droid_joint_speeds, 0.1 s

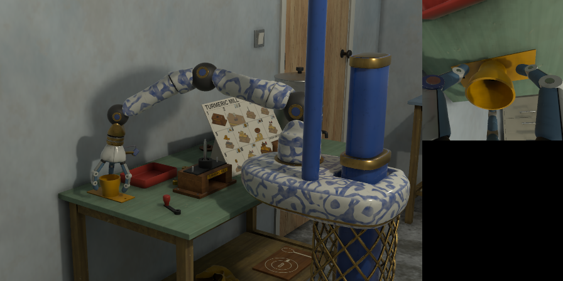R joints -11 71 30 56 -31 52 -97, 643 286 40, 10 11 -99, -72 70 1, 93, tips 0 -55 147, 47 27 147, -47 27 147. Torso joints 528. Base. Camera -856 1717 750, 57 -78 -26, -80 -60 0

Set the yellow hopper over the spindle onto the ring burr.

[0.00, 0.00, 0.00, 0.00, 0.00, 0.00, 0.00, 0.40, 0.000, 0.020, 0.000, -0.020, -0.010, 0.000, 0.020, -0.010, 0.000, 0.000, 0.000, 0.000, 0.00]
